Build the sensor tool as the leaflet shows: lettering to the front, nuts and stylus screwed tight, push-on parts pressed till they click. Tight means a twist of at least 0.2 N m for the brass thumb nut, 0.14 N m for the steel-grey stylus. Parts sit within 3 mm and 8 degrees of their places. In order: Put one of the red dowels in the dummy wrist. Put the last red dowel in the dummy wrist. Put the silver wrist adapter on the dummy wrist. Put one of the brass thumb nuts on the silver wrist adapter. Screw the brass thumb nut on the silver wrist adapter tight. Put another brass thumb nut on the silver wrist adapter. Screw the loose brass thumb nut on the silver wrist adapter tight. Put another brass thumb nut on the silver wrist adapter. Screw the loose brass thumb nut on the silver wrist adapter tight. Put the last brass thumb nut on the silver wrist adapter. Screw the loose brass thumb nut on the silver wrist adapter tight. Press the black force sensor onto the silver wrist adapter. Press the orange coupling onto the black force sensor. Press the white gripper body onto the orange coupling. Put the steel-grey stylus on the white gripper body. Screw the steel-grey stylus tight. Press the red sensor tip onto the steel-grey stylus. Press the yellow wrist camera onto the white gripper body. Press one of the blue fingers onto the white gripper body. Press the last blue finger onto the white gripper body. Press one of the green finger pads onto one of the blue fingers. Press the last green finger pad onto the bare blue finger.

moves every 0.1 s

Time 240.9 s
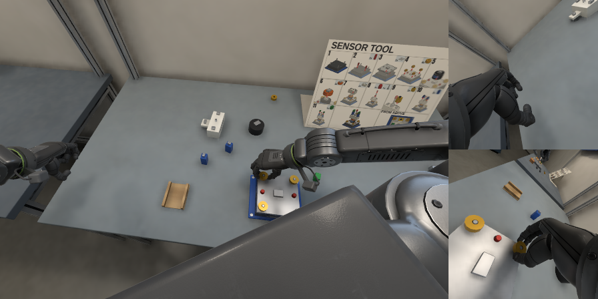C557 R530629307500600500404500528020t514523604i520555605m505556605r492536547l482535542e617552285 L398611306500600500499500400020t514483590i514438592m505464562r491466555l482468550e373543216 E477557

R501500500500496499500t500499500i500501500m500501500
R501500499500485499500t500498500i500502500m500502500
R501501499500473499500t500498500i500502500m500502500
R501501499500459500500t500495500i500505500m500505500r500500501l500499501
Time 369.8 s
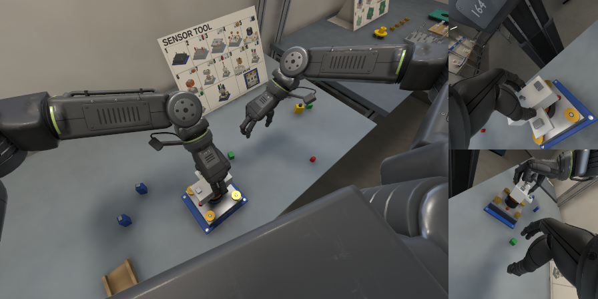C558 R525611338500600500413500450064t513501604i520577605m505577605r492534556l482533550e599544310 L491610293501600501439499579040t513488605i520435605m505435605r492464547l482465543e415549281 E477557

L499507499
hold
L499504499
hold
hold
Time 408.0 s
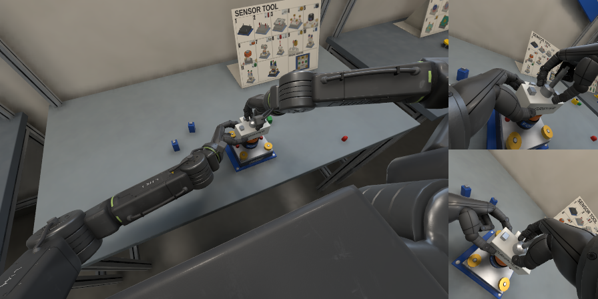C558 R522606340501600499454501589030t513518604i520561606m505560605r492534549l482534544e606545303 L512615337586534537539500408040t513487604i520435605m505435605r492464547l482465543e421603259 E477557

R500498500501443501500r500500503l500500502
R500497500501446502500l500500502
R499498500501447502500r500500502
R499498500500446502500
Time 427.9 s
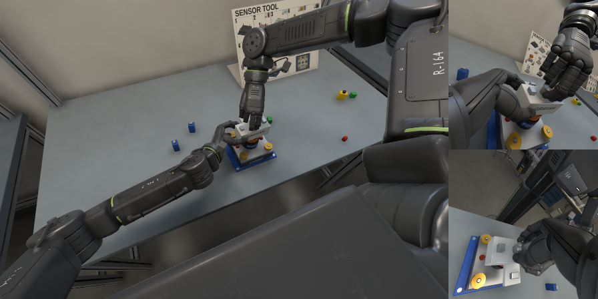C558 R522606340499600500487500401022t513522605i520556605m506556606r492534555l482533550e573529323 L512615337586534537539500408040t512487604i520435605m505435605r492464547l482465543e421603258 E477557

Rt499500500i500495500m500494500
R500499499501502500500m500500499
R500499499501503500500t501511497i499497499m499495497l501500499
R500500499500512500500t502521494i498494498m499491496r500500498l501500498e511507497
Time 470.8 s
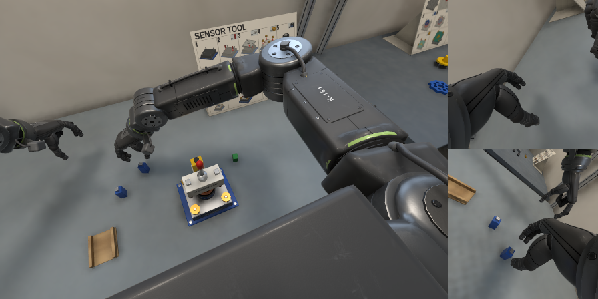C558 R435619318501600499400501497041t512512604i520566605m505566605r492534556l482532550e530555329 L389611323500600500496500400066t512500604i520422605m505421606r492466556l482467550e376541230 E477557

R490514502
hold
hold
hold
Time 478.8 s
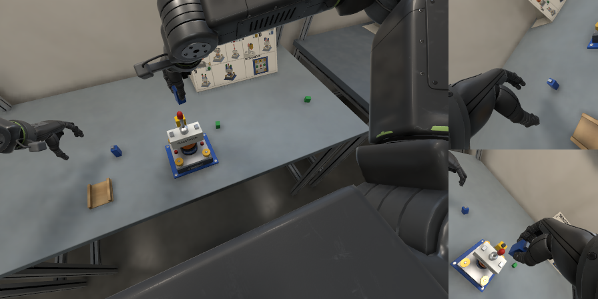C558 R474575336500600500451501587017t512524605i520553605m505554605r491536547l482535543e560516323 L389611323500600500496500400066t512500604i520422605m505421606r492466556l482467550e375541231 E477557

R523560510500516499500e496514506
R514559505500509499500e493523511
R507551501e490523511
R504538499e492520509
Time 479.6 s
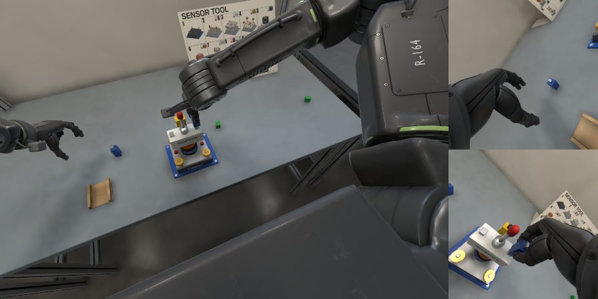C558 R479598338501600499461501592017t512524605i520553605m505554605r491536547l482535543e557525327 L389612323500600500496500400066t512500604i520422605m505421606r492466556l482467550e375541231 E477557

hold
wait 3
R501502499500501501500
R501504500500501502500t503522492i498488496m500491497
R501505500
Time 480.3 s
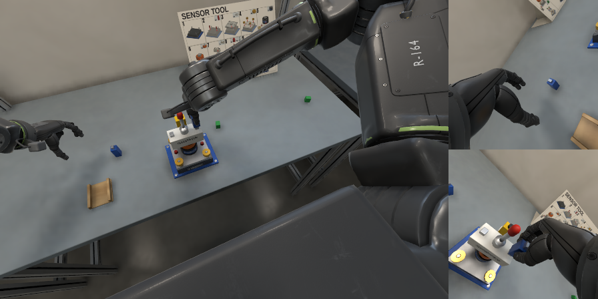C558 R479599338501600499462501592017t512524605i520553605m505554605r491536547l482535543e557525327 L389611323500600500496500400066t512500604i520422605m505421606r492466556l482467550e375541231 E477557

R501504500
R501503499
R501503499
R501503499
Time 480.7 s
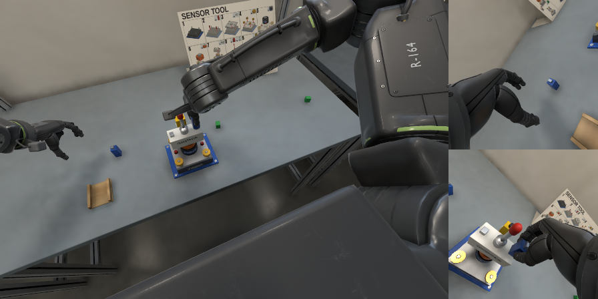C558 R479600338500600499462501592017t513525605i519554605m505554605r491536547l482535543e557526327 L389611323500600500496500400066t512500604i520422605m505421606r492466556l482467550e375541231 E477557

R501503499
hold
hold
hold
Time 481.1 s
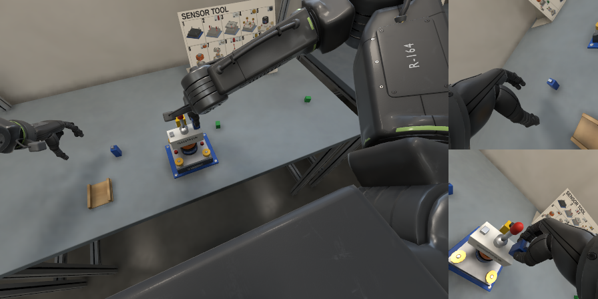C558 R479601338500600499462500593017t513525605i519554605m505554605r491536547l482535543e557527327 L389611323500600500496500400066t512500604i520422605m505421606r492466556l482467550e375541231 E477557

R501503499
R501505499
R501507499
R501507499
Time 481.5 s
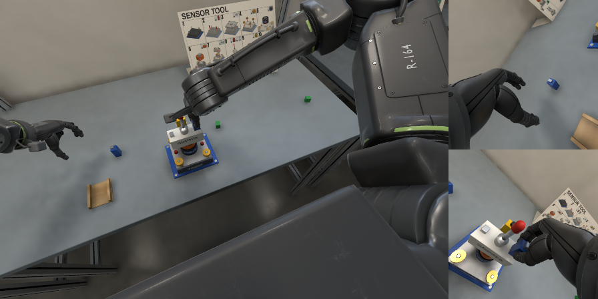C558 R479603338500600499462501592017t513525605i519554605m505554605r491536547l482535543e557528328 L389611323500600500496500400066t512500604i520422605m505421606r492466556l482467550e375541231 E477557

R501505499
hold
hold
hold
R501502499t501511497i499494499m500495499 L505496503500497500500t500494500i500505500m500505500
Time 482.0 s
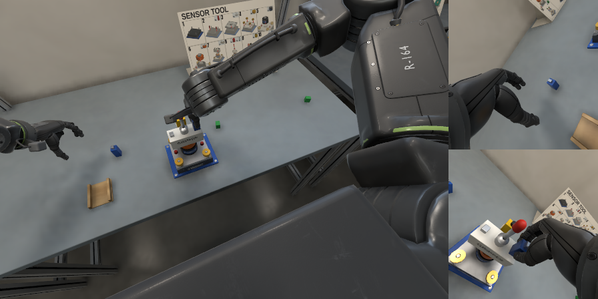C558 R479603338500600500462500593017t513525604i519554605m505554605r491536547l482535543e557528328 L389611323500600500496500400066t512500604i520422605m505421606r492466556l482467550e375541231 E477557

R501500499500501500500t501500500i500500501m500499500 L511493507500494500500t500488500i500511500m500511500
Rt500499500i500501500m500501500 L520497514500488500500t500487500i500512500m500512500
R501499499500500500500t500499500i500501500m500502500 L528504519500484500500t500489500i500510500m500511500
R501491498t500498500i500502499m500502500 L533515523500480501500t501491500i500504500m500504499r500500499l500500499
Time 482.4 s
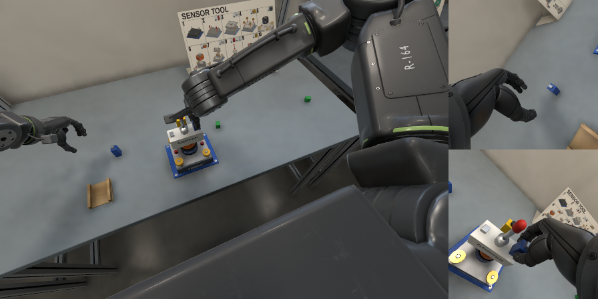C558 R479603338500600500463500593020t512523605i519555606m505556605r491536547l482535543e557528328 L394611327501600500506500400042t512488604i520434605m505433606r492466556l482467550e377540235 E477557

R501481499t500498500i500503500m500503500 L535523524500479501500t500501500m500502500r500501500l501500500
R502472499t500493500i500507500m500506500r500499503l500499503 L531528521501481501500t500499500i500502500m500502500r500501500
R504469501t500494500i500506500e509483493 L524528516501485500500t501488498i499509499m500509499r500500499l500500499
R515477505t500496500i500504500r500498506l500498505e520489493 L515520509t500499500i500501500m500502500r500499500l500501500
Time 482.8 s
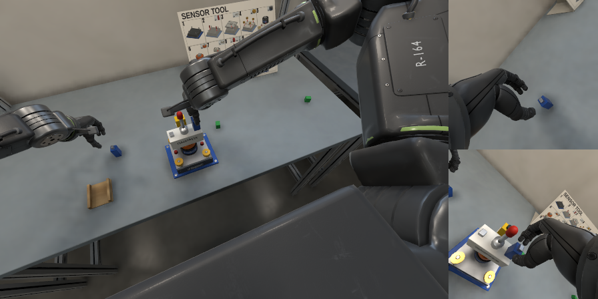C558 R479598338500600499462500593028t512519605i519560606m505560606r491535548l482534544e558525326 L402618333500600499525499403038t513486604i520436605m505435605r492467555l483467550e381545247 E477557

R529488511r500500504e531495491 L507511504t500501500
R544502518r500500502l500500503 Lr500500501l500500501
R555513523r500500502l501500501
R561521526r500499503l501500501
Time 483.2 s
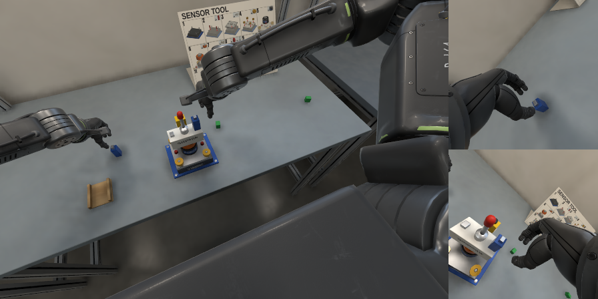C558 R488594342500600500462500593033t512516605i519562606m505562606r491534553l481533548e571525323 L405622335500600500530500405035t513484604i520437605m505437605r492466555l482468550e382547249 E477557

R562526526l501500501e561533481
R561529525l500500501e557539478
R558532524l500500501e550539477
R549532520
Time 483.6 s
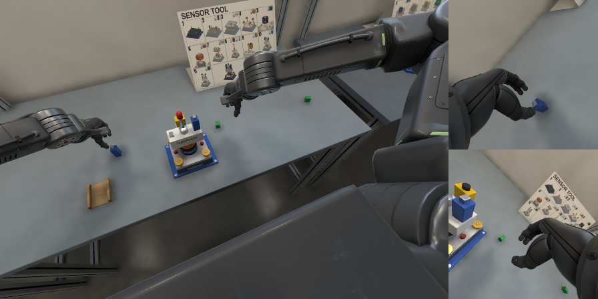C558 R508603351499600499462500592034t512516605i519562606m505562606r492533555l482533549e589536317 L404622335500600500530500405036t513485604i520436605m505437605r492466556l482467550e382547249 E477557

R537530514
R523521508501500499500
hold
hold
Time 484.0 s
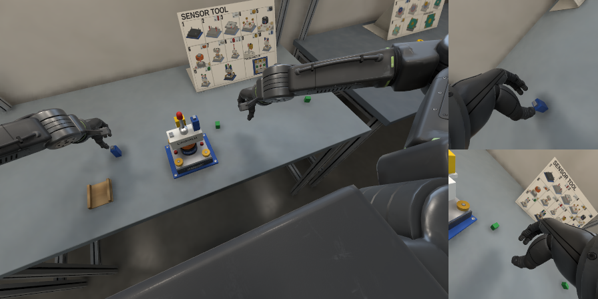C558 R518612355500600500462500592034t512516605i519562606m505562606r492533556l482533550e596542313 L404622335500600500530500405036t513485604i520436605m505437605r492466556l482467550e382547249 E477557

hold
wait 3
R499499499
hold
hold
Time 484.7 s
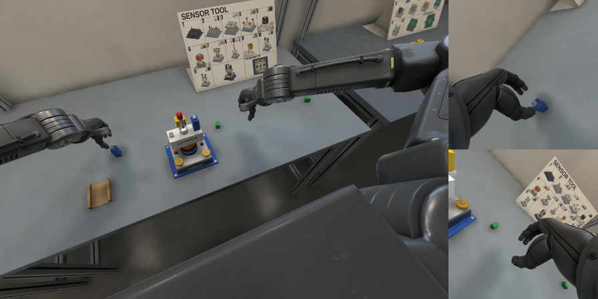C558 R518612355500600500462500593034t512516605i519562606m505562606r492533556l482533550e596542313 L404622335500600500530500405036t513485604i520436605m505437605r492466556l482467550e382547249 E477557

R499499499
hold
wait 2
L499510499500499500500
L499521499500498501500
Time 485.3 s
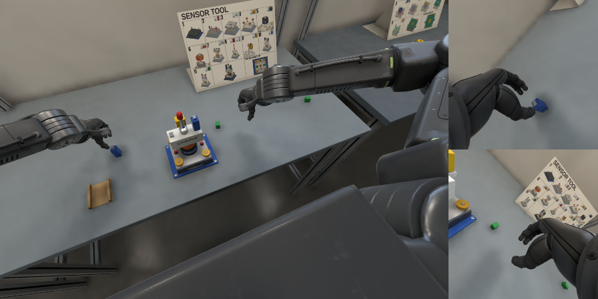C558 R518612355500600500462500593034t512516605i519562606m505562606r492533556l482533550e595542313 L404623335500600500531500405036t513485604i520436605m505437605r492466556l482467550e382547250 E477557

L499531499e505516508
L499534499501498501500e506518509
L499532498501499500500
L500527498
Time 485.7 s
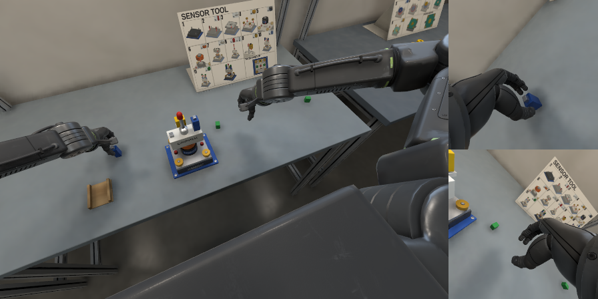C558 R518612355500600500462500593034t512516605i519562606m505562606r492533556l482533550e595542313 L404634335500600500532500405036t513485604i520436605m505437605r492466556l482467550e383552252 E477557

L500518498
hold
hold
hold
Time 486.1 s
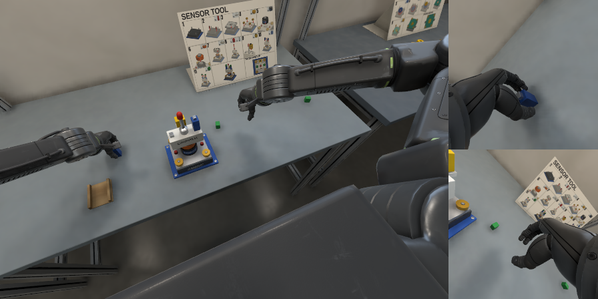C558 R518612355500600500462500593034t512516605i519562606m505562606r492533556l482533550e595542313 L404637335500600500532500405036t513485604i520436605m505437605r492466556l482467550e384555252 E477557

hold
Lt500497500i500503500m500503500
Lt500495500i500505500m500505500
Lt500495500i500505500m500505500
L500499499500499500500t500496500i500505500m500505500
Lt500496500i500505500m500505500
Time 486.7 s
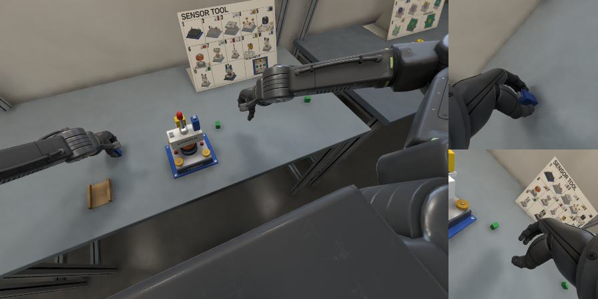C558 R518612355500600500462500593034t512516605i519562606m505562606r492533556l482533550e595542313 L404637335500600500532500405026t513480604i520442605m505442605r492466556l482467550e384555252 E477557

L500500499500500500500i500505500m500505500
Lt500496500i500506500m500505500
Lt500498500i500506500
L500499499t500496499i500502499m500502499
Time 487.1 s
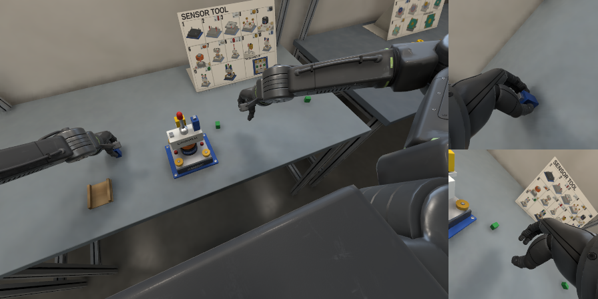C558 R518612355500600500462500593034t512516605i519562606m505562606r492533556l482533550e595542313 L404637335500600500533500405020t513478605i520446606m505446606r492466556l482467550e384555252 E477557

Lt501488497i499505498m500505497r500500498l500500498
Lt502480494i498508497m500508496l501500498
Lt502479493i498509497m500509496r500500497
L500497499t502479493i499511497m500510496l501500498
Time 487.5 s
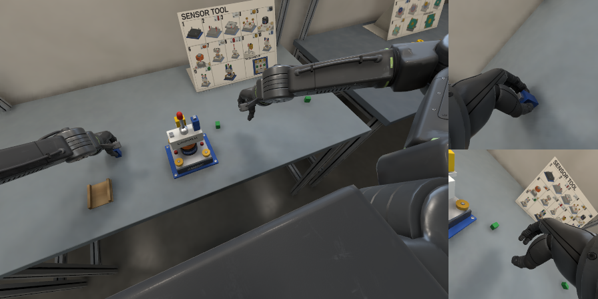C558 R518612355500600500462500593034t512516605i519562606m505562606r492533556l482533550e595542313 L404637335500600500532500405017t513476604i519447605m505447605r492466554l482467549e384555252 E477557

L501487499r500500498
L501475499r500500498l500500498
L501458499r500500498l500500498e495475495
L500447499
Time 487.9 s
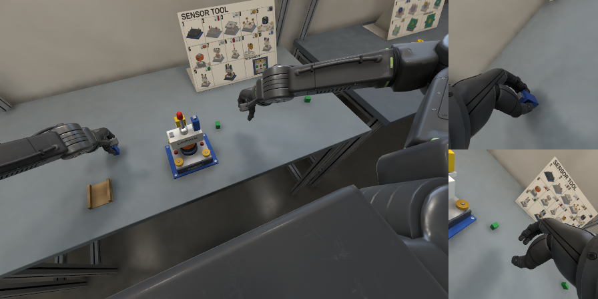C558 R518612355500600500462500593034t512516605i519562606m505562606r492533556l482533550e596542313 L404631335500600500533501405017t513476604i521447606m506447605r492467551l482467546e383552251 E477557

L501447499i498510496r500500498l500500498
L500456498
L501471498
Lr500499498l500499499
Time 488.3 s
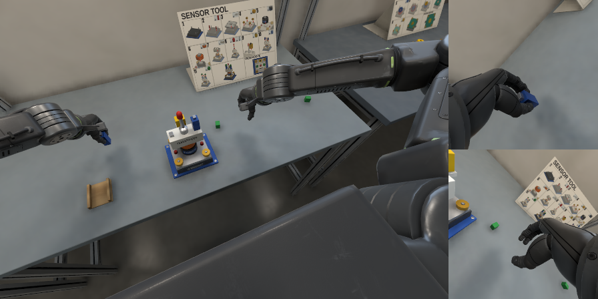C558 R518611355500600500462500593034t512516605i519562606m505562606r492533556l482533550e595542313 L404617335499600501532501405017t513476604i520447605m506447605r492467550l482467545e381544249 E477557

hold
hold
hold
Lr499499499l500499499
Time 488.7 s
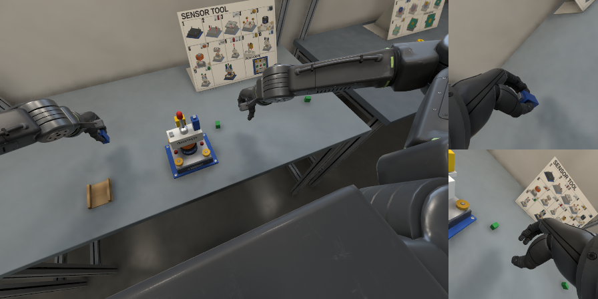C558 R518611355500600500462500593034t512516605i519562606m505562606r492533556l482533550e596542313 L404615335500600500532500405017t513476604i520447605m506447605r492466548l482466544e382543248 E477557

B498494503
B495484509
B491472515
B488461520
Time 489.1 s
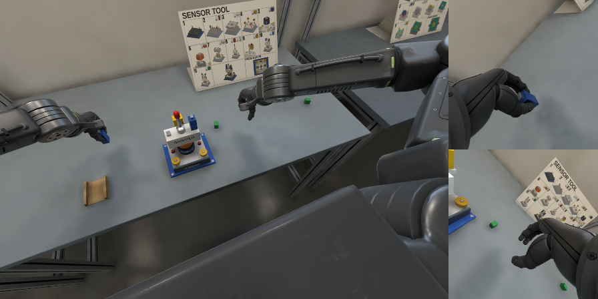C558 R519611355501600500462500593034t512516605i519562606m505562606r492533556l482533550e596542312 L405615335500600500532500405017t513476604i520447605m506447605r491465547l482465543e381543249 E477557

B485451525
B483443530
B482438533
B482435534
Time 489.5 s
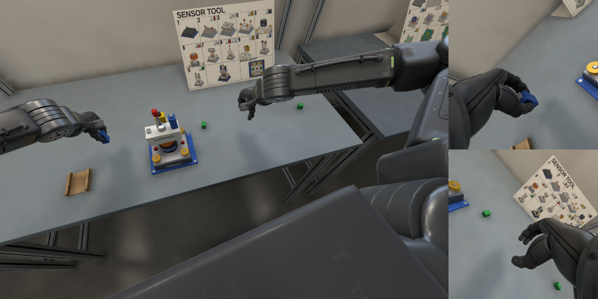C558 R518611355500600500462500593034t512516605i519562606m505562606r492533556l482533550e593542312 L404615335500600500532500405017t513476604i520447605m506447605r491465547l482465543e378543250 E477557

Lt503479493r500499499 B481435534
B481436534
L500499499 B482440532
B484446528
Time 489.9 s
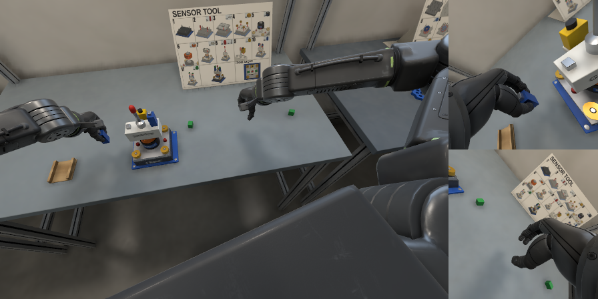C558 R517611355500600500462500593034t512516605i519562606m505562606r492533556l482533550e593542312 L404615335499600500532500405017t513476604i520447605m506447605r491464547l482465543e378543249 E477557

B487455523
B490465519
B493476513
B496487507
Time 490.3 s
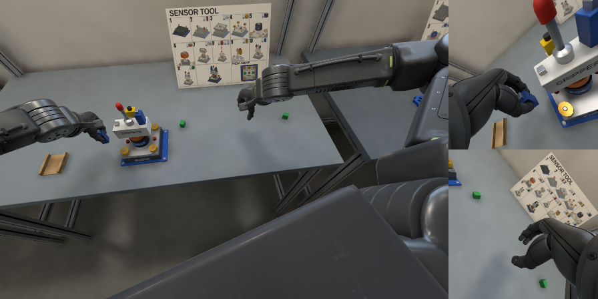C558 R517612355500600500462500593034t512516605i519562606m505562606r492533556l482533550e593542313 L403615335499600500533500405017t513476604i520447605m506447605r491464547l482465543e380543248 E477557

hold
hold
hold
hold
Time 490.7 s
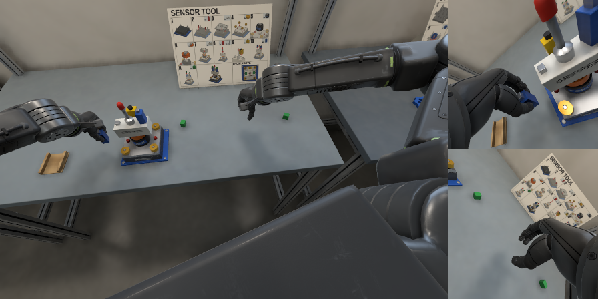C558 R518611355500600500462500593034t512516605i519562606m505562606r492533556l482533550e596542313 L404615335500600500533500405017t513476604i520447605m506447605r491464547l482465543e382543248 E477557

hold
L503487499
L504474500500502500500
L510456504500505500500
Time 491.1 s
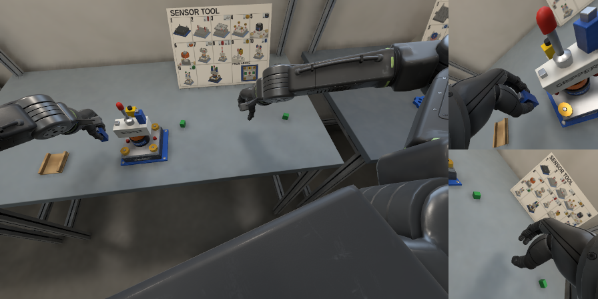C558 R518611355500600500462500593034t512516605i519562606m505562606r492533556l482533550e595542313 L405612335500600500532500405017t513476604i520447605m506447605r491464547l482465543e381542248 E477557

L517444507500508500500
L527441512500512500500e509471508
L534448514499515500500
L533470514499514500500
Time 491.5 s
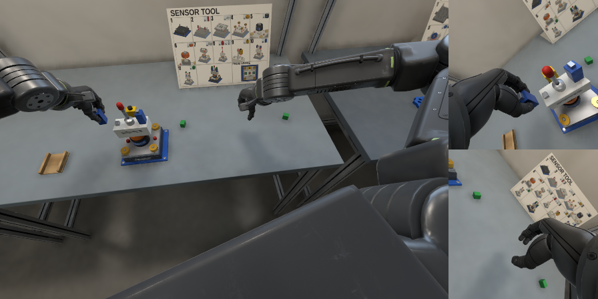C558 R518611355500600500462500593034t512516605i519562606m505562606r492533556l482533550e595542313 L413594339499600500519500402017t513476604i520447605m506447605r491464547l482465543e383534249 E477557

L527494511499512500500
L516512506
L508519502
L503515500
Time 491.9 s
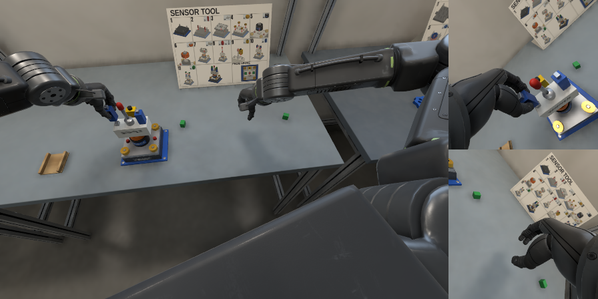C558 R518611355500600500462500593034t512516605i519562606m505562606r492533556l482533550e595542313 L418597341499600499511499401017t513476604i520447605m506447605r491464547l482465543e386534253 E477557

L501508499501501500500
hold
hold
hold
Lt503479492i498510497m498510496
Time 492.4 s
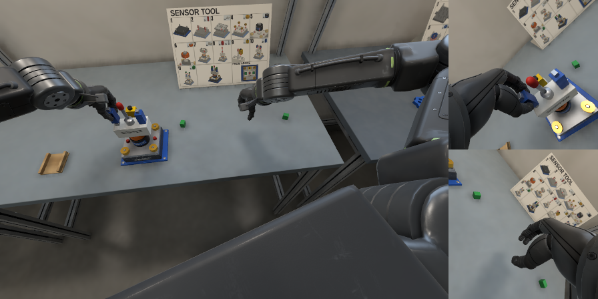C558 R518611355500600500462500593034t512516605i519562606m505562606r492533556l482533550e595542313 L418598341499600500511500401017t513476604i520447605m506447605r491464547l482465543e385535254 E477557

hold
hold
L498501499
L497502499
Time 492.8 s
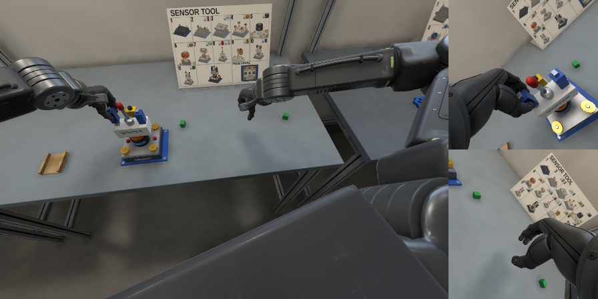C558 R518611355500600500462500593034t512516605i519562606m505562606r492533556l482533550e595542313 L418598341499600500511500401017t515476604i520446606m504447605r491464547l482465543e385535253 E477557

L497503499
L498503499m500509497
L499503499
L500503498
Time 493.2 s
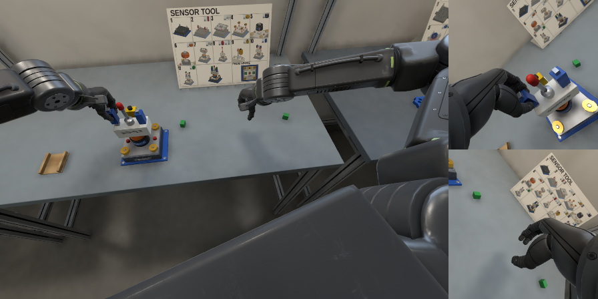C558 R518611355500600500462500593034t512516605i519562606m505562606r492533556l482533550e596542313 L418599341499600500511500401017t515476604i520446606m504447605r491464547l482465543e385536253 E477557

L500503498
L500503498t501480493i499512496
L500503499
L500503499
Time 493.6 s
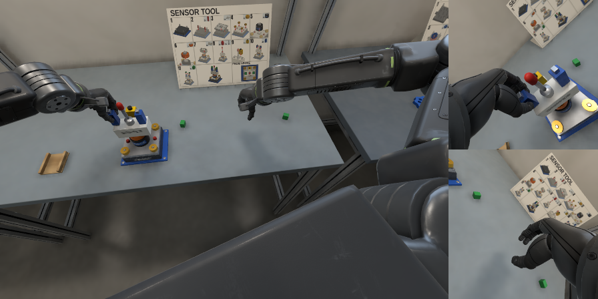C558 R518611355500600500462500593034t512516605i519562606m505562606r492533556l482533550e596542313 L417600341499600500511500401017t514476604i521446606m504447606r491464547l482465543e385537253 E477557

hold
hold
hold
hold
L500502498t500480493m500510496
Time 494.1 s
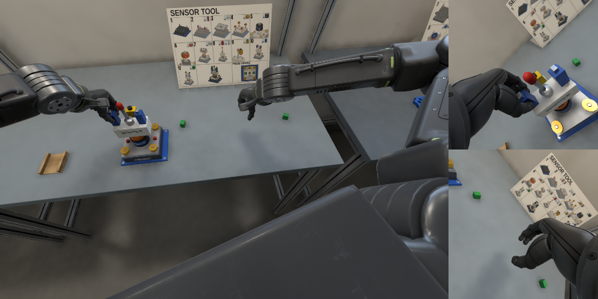C558 R518611355500600500462500593034t512516605i519562606m505562606r492533556l482533550e596542313 L418601341499600500511500401017t514476604i521446606m504447606r491464547l482465543e385537254 E477557

L500504498
L500507498
L500507499
hold
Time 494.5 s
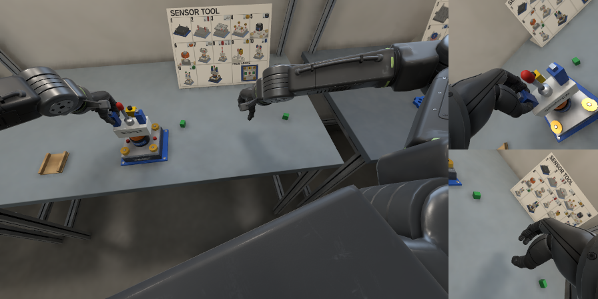C558 R518611355500600500462500593034t512516605i519562606m505562606r492533556l482533550e595542313 L417602341499600500511500401017t513476604i521447605m505447606r491464547l482465543e385538254 E477557

hold
hold
L500502498499501500500t501485495i498508497m500507497
L500500498t500495499i499503499m500503499
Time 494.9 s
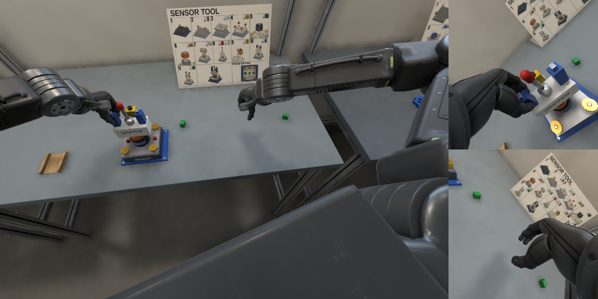C558 R518611355500600500462500593034t512516605i519562606m505562606r492533556l482533550e595542313 L417603342499600500510500401017t513476604i520447605m505447605r491464547l482465543e385538254 E477557

Lt500501500i500499500m500499500
L500498498500500500500t500501500i501499500m500499500
L500490498t500501500i501498500m500498500e501494500
L500479499t500502500i500498500m500498500e501488498
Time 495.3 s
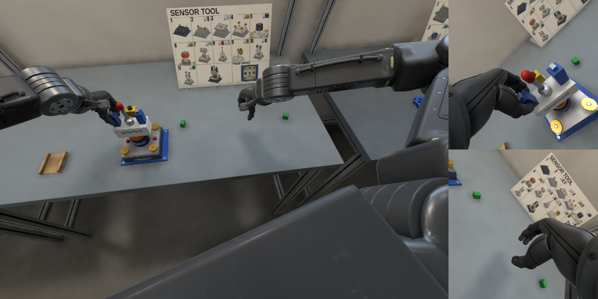C558 R518611355500600500462500593034t512516605i519562606m505562606r492533556l482533550e596542313 L418601341499600500510500401021t513478604i521444605m505445606r491464547l482465543e385537254 E477557

L500469501t500506500i500494500m500493500r500501501l500500501e503482499
L500465505500500501500t500506500i499493500m500493500l500500502e505483502
L502470521500502502500t500504500i499495500r500500504l500501503
L504481539500504504500r500501504l501502505
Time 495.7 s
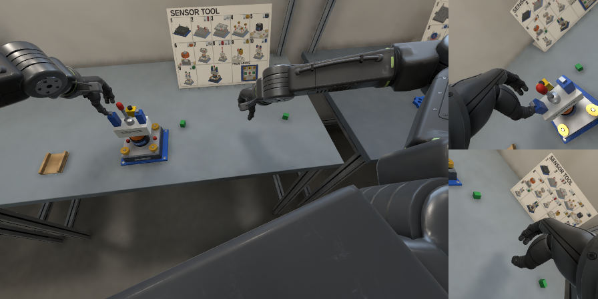C558 R518611355500600500462500593034t512516605i519562606m505562606r492533556l482533550e596542313 L417592345498600500509500400033t513484604i520438605m505438606r491465549l481466545e387532254 E477557

L511497554499505506500r500501506l500501503
L519511562500506508500
L530524559500507509500r500500504l500500501
L540533552501508510500r500500502e557525551
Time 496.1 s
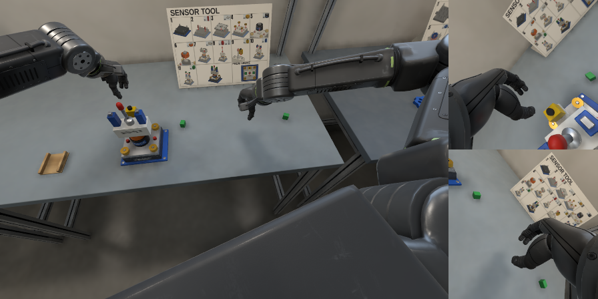C558 R518611355500600500462500593034t512516605i519562606m505562606r492533556l482533550e595542313 L423595363490600498503498400034t513484604i520438605m505438606r492466555l481467548e399535269 E477557

L549540539502508510500l501500501e556525543
L554544527502508510500l501500501e554525535
L558546514502508509500
L560548504502507508500l500500501
